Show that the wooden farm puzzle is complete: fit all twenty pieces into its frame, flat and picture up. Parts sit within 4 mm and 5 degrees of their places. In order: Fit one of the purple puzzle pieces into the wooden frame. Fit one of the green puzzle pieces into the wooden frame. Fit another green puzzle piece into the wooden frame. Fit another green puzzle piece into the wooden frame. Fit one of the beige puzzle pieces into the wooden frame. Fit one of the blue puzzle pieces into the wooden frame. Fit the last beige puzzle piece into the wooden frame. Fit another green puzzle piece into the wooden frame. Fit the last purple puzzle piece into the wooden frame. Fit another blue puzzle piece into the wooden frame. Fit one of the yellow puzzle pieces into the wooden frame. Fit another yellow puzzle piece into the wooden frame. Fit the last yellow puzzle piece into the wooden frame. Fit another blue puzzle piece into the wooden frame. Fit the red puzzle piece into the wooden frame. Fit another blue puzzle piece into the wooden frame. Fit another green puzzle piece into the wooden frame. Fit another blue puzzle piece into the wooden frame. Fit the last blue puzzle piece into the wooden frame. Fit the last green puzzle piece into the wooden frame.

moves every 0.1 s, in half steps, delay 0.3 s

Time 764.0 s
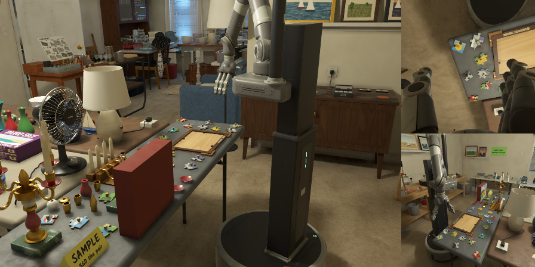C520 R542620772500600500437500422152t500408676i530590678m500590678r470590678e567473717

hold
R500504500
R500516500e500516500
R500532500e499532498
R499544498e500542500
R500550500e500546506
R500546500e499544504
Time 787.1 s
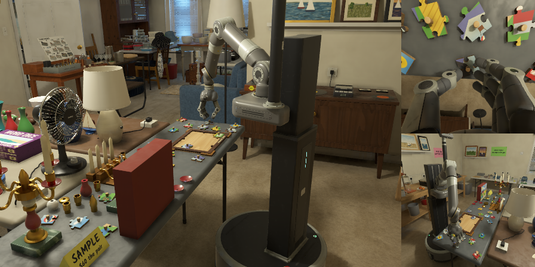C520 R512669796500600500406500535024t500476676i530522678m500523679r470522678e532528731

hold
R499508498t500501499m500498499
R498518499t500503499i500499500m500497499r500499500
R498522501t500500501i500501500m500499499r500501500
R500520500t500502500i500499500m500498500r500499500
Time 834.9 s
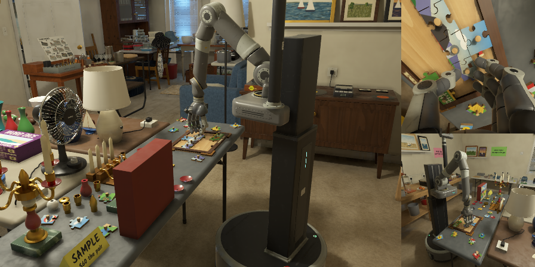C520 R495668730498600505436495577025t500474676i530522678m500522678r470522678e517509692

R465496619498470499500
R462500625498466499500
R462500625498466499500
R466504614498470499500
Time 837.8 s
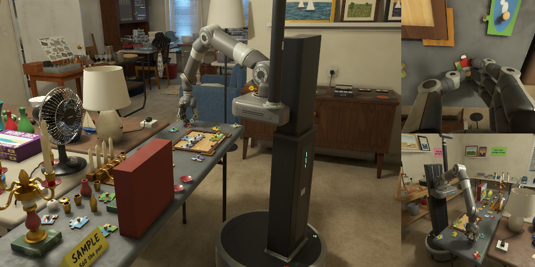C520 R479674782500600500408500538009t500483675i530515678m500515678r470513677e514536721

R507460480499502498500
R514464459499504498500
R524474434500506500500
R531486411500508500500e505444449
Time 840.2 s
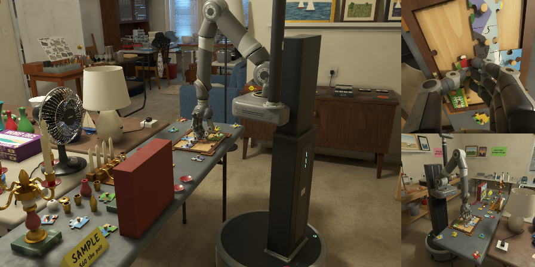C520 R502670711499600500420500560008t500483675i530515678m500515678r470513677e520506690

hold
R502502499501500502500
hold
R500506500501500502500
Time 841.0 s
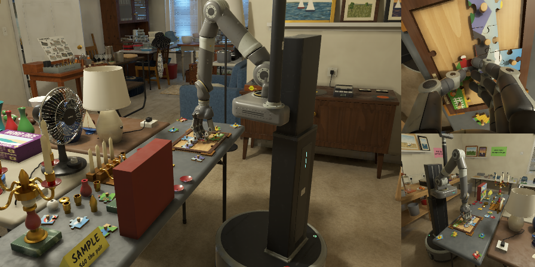C520 R503672711498600500420498560008t500483675i530515678m500515678r470513677e520507692

R500506500
hold
hold
hold
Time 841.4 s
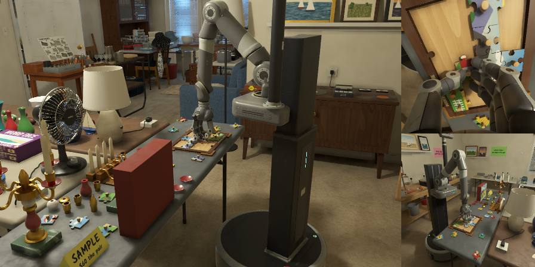C520 R502673711498600500420498560008t500483675i530515678m500515678r470513677e519508694

Rt500501500m500499500
Rt500499500i500501500m500501500r500501500
Rt500498500i500503500m500502500r500503500
Rt500496500i500504500m500504500r500504500
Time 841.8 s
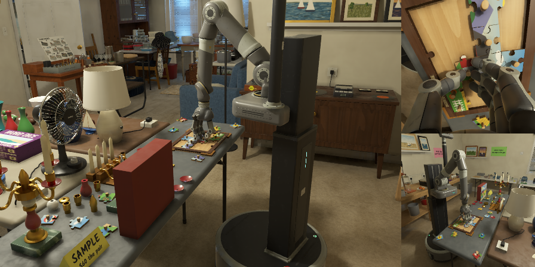C520 R502673711498600500420498560009t500483675i530515678m500515678r470513677e519508694

Rt500495500i500505500m500505500r500505500
Rt500494500i500505500m500505500r500506501
Ri500504500r500505501
Rm500502500r500504501
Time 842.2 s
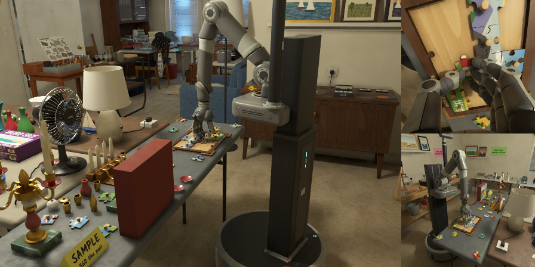C520 R502673711498600500420498560015t500480675i530518678m500519678r470517677e519508694

hold
hold
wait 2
R500494500
R499486498
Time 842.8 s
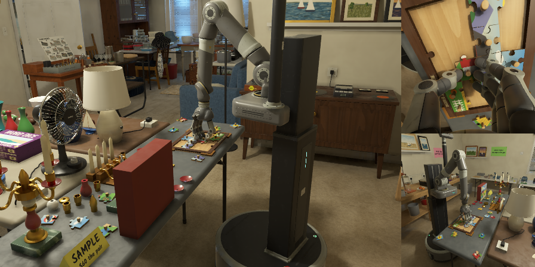C520 R502673711498600500420498560023t500476675i530522678m500522678r470522678e519508694

R500478494500496500500
R498472486500492500500
R495472464500482500500
R495478439500472500500
R491486416501460498500
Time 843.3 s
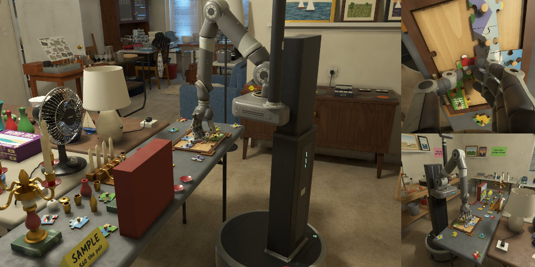C520 R502670710498600500419498559023t500476675i530522678m500522678r470522678e521504690

R486494396501450498500
R485500386499446498500
R486500384499444498500
R484500384500444500500
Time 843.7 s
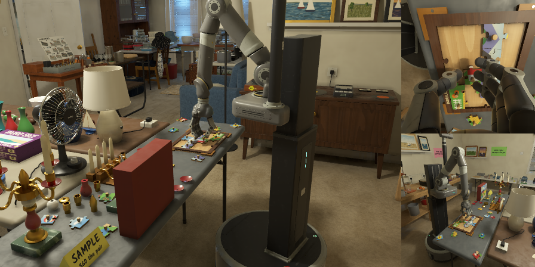C520 R501665694498600500407498536023t500476675i530522678m500522678r470522678e521500677

R487500386499446498500
R488504398499452498500
R489508416500460500500
R493512442498472501500
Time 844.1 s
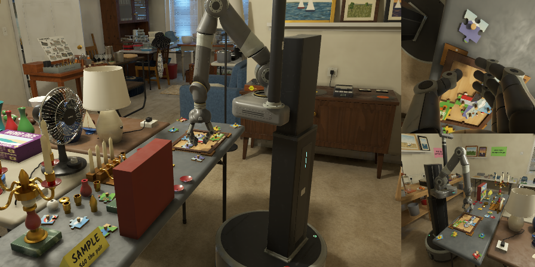C520 R497665668499600500400499494023t500476675i530522678m500522678r470522678e519500659

R497514464498482501500
R498512484
R499508496
hold
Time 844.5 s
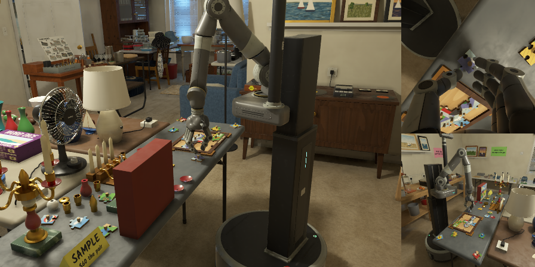C520 R495668652500600500406500467023t500476675i530522678m500522678r470522678e518502650

hold
hold
R501510502m500499500
R501518502t500502500i500499500m500498500r500498500
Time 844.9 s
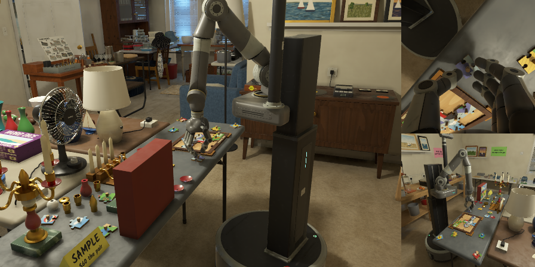C520 R495669651500600500406500465023t500476675i530522678m500522678r470522678e517503650

R500522500i500497500m500496500r500497500
R500520500i500499500m500499500r500499500
R500514500t500503499i500498499m500498499r500498499
R500508500t500504500i500496500m500495500r500495500
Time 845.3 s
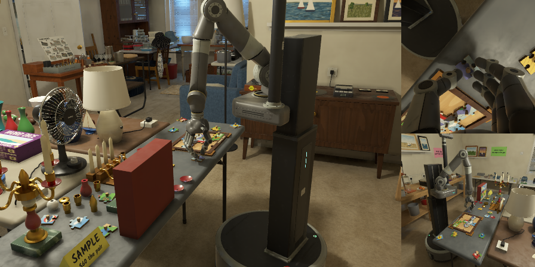C520 R495672651500600500406500465021t500476675i530522678m500521678r470521678e513506651

hold
Rt500503501
Rt500503501i500496501m500496500r500496500
Rt500504500i500496500
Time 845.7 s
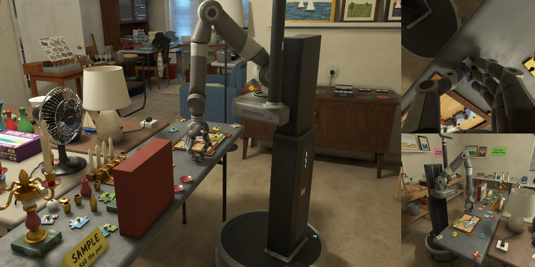C520 R495675651500600500406500465014t500480675i530519677m500518678r470518678e511508651

Rt500502499i500499499
Rt500503498i500500499m500497499r500499499
Rt500504498i500499499m500495498r500498499
R500494500t500504499
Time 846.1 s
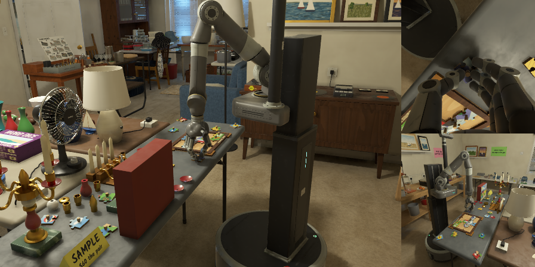C520 R495675651500600500406500465009t500482676i530514678m500515679r470513678e511508651

R501484502
R501472502i500499500
R502462506499502498500
R502460522499510498500t500502500m500496499
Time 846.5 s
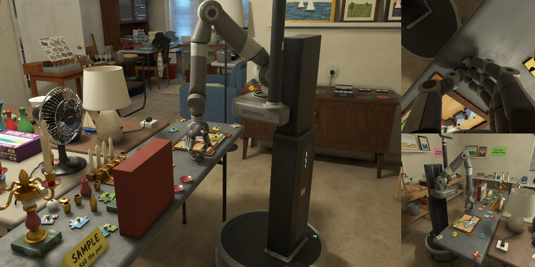C520 R495674651500600500406500465008t500483675i530514677m500514678r470512677e513506651

R503464545500520500500
R505476573500532500500
R504486596500542500500t500502499e509490549
R506496612500548500500
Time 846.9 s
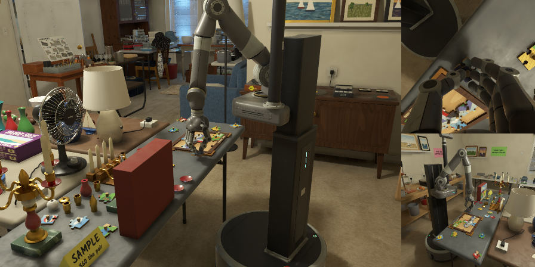C520 R495665654500600500404500470007t500483676i530513677m500514678r470512677e520500654

R506500620500552500500
R507500622502554499500
R507500622502554499500
R508500620502554499500
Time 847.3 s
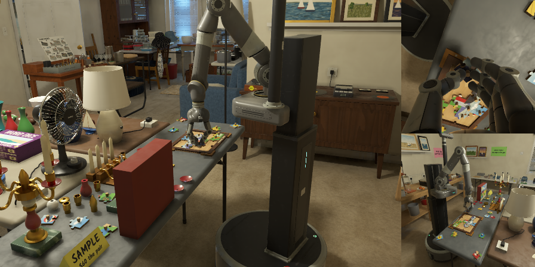C520 R497663676500600499400500504007t500483676i530513677m500514679r470512677e522499668

R509500622500554500500
R507500622500554500500
R506500620502552499500t500503499
R507500614502550499500m500495498r500499500
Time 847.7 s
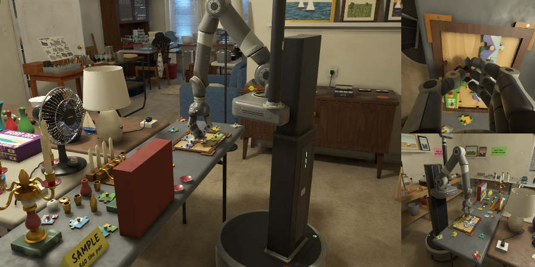C520 R498663704500600500410500544007t500483676i530513677m500514679r470512677e522501681

R507504606502546501500
R506512585502536501500e482530534
R503520559502526499500
R500524531502514499500
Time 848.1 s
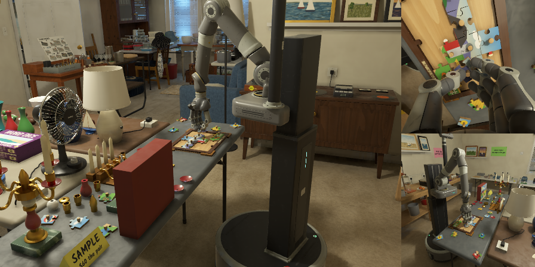C520 R500663730500600500435500576007t500483676i530513677m500514678r470511677e520506692

R501524512m500496499
R501520504501502502500t500502499
R500512500
hold
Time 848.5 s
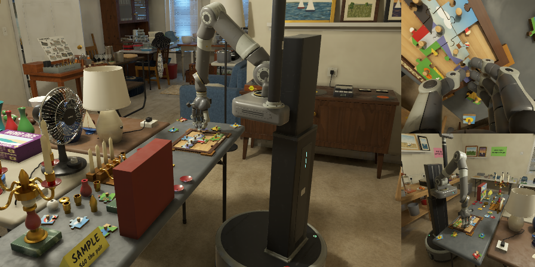C520 R500668741500600500449500586007t500483676i530513677m500514678r470511677e516512697

hold
R500500500
hold
hold
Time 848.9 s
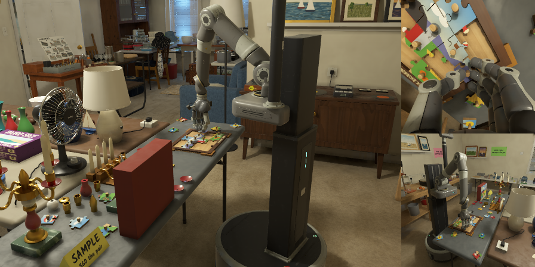C520 R500670741500600500449500586007t500483676i530513677m500514679r470511677e516513698

R499500498505502497500
R498498499511504493500
R495500497
R498504499504500499500
R501506502
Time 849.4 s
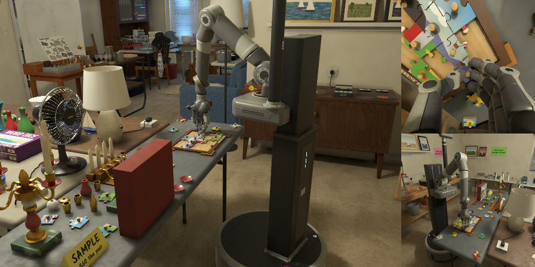C520 R500670741502600504451497587007t500483676i530513677m500514679r470511677e513514694

R500506500
R499508498
R500510500
R500508500
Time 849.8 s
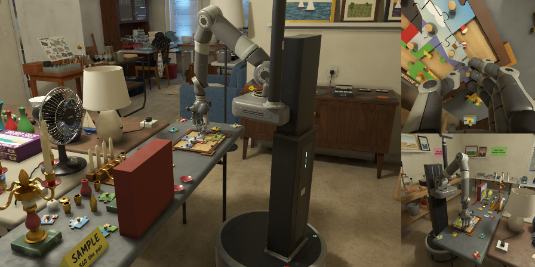C520 R500671741502600506451496587007t500483676i530513677m500513679r470511677e512514694

R500506500
hold
hold
Rm500497499
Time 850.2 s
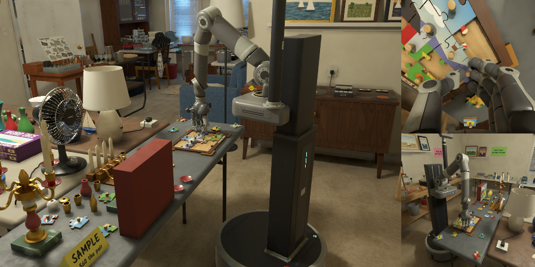C520 R500673741502600506451496587007t500483676i530513677m500513679r470511677e512516695

Rt500501500m500499500
Rt500499500i500501500m500501500r500501500
Rt500498500i500503500m500502500r500503500
Rt500496500i500504500m500504500r500504500
Rt500495500i500505500m500505500r500505500
Rt500494500i500506501m500508500r500509501
Ri500505501m500506499
Ri500504501r500506501
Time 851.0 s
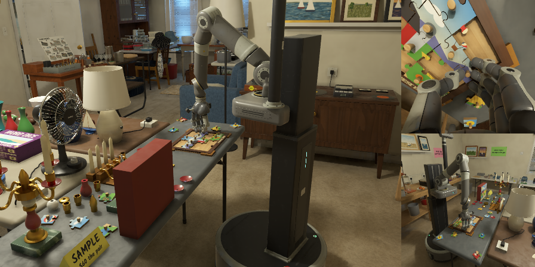C520 R500673741502600506451496587014t500480676i530517677m500517679r470514677e512516695

hold
hold
Ri500501500
R500498500
R500492500
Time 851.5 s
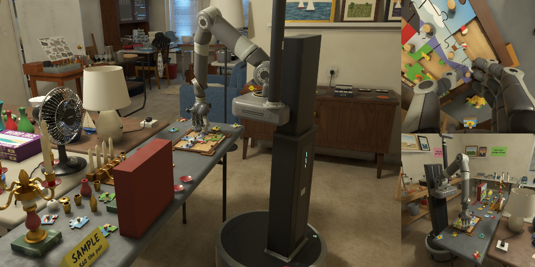C520 R500673741502600506451496587024t500475676i530522678m500523678r470522678e512516695

R502486499
R507478504m500499500
R515472511
R533472523498502501500
R555478537498504501500
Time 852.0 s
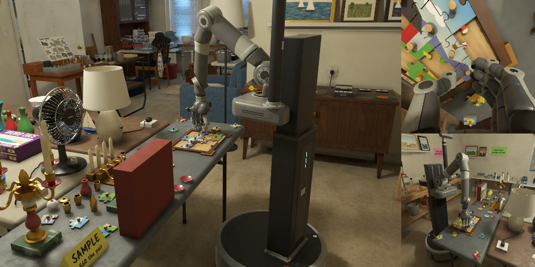C520 R501670742502600506451496587024t500475676i530522678m500523678r470522678e513514694

R577488557496506501500
R592496567496506501500
R599498571496506501500
R601500571496506501500
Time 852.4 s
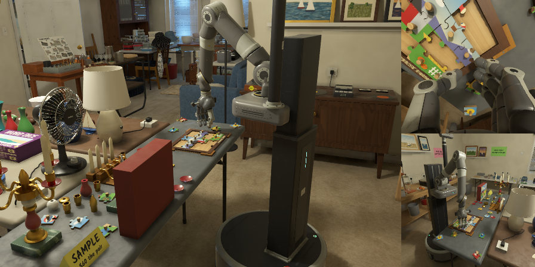C520 R512665750502600504453497588023t500475676i530522678m500522678r470522678e521510700

R603500570498506501500e553508561
R601502569498506501500e551512555
R589504564499506502500e549516553
R578508552499506502500
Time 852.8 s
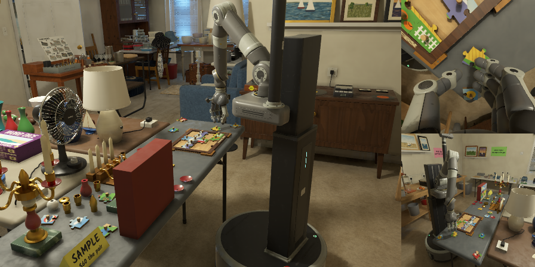C520 R535665765501600502457499590023t500475676i530522678m500522678r470522678e533510715

R555512537498504501500
R533514523
R513512509
R503508503
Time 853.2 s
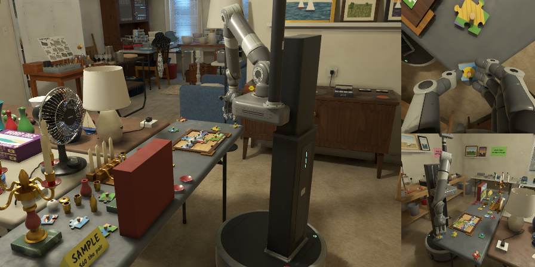C520 R552667777500600500461500592023t500475676i530522678m500522678r470522678e543514726

hold
hold
hold
R500510500t500502500i500499500r500499500
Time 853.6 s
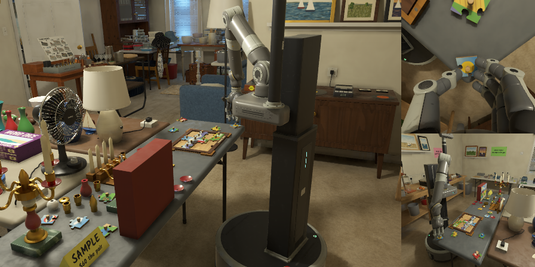C520 R553669779500600500461500592023t500475676i530522678m500522678r470522678e544516728

R498518501t500503499i500498500m500499500r500498500
R496522501t500501500i500499500m500500501r500499500
R498520501t500503499i500498500m500498500r500498500
R500514500t500502500i500497500m500497500r500497500
R500508500t500504501i500495500m500494500r500495500
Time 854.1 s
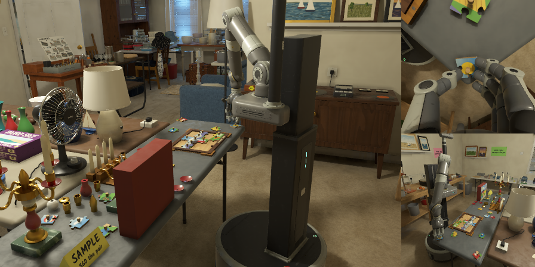C520 R553672779500600500461500592022t500477676i530521678m500522678r470521678e543518729

Ri500495500r500495500
Rt500504500i500495500m500495500r500495500
Rt500502500i500499500m500499500r500499500
Rt500504498i500498499m500498499r500498499
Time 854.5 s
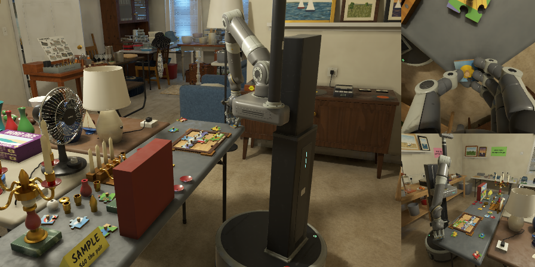C520 R553675779500600500461500592016t500479676i530518678m500518678r470517678e543520731

Rt500503500i500498500m500497500r500499500
Rt500502500m500498500
Rt500503499i500498500m500498499r500498500
R500494500
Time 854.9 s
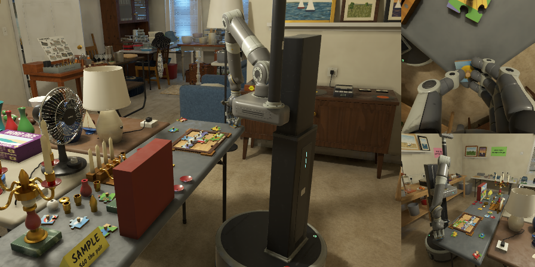C520 R553675779500600500461500592010t500482675i530515678m500515678r470514678e544519731

R500484500t500504499m500497499
R499470498t500503499i500499499m500496499r500498499
R497462495
R483460482500496500500i500499500r500499500
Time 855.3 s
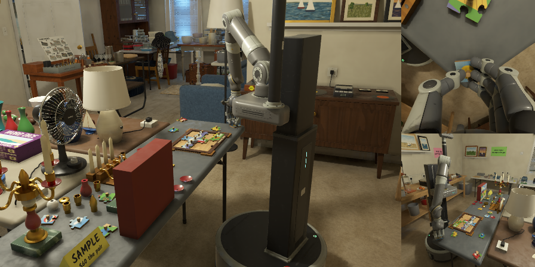C520 R553674779500600500461500592008t500484675i530513678m500515678r470513678e544518730

R467464467500492500500
R447476448500490500500
R431488431500486500500
R419496420499482498500
